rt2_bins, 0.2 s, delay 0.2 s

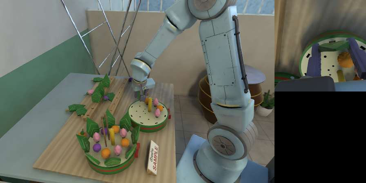R 482 -77 91, 22 -12 -97, -54 -84 -2, 41. Base. Camera 121 448 547, 47 -68 -56, -82 -57 1

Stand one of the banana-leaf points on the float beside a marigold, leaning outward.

0 128 128 127 128 128 128 124 128 128 128
